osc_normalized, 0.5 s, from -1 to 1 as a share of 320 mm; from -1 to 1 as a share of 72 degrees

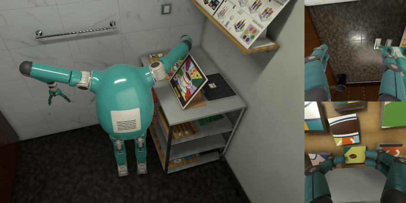R 524 -558 878, 0 0 -100, 100 10 0, 41, tips 0 -30 130, 12 28 130, -12 28 130. L 223 520 811, 0 0 -100, 0 -100 0, 126, tips 0 75 145, 12 -74 147, -12 -74 147. Base. Camera -1109 -18 2109, 68 -11 -72, -15 -99 1

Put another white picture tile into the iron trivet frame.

[-0.082, -0.071, 0.105, 0.000, 0.004, 0.003, 0.58, 0.000, 0.010, -0.005, 0.000, -0.009, -0.002, 0.000, -0.009, -0.002, 0.000, 0.000, 0.000, 0.000, 0.000, 0.000, -1.00, 0.000, 0.000, 0.000, 0.000, 0.000, 0.000, 0.000, 0.000, 0.000, 0.000, 0.000, 0.000]
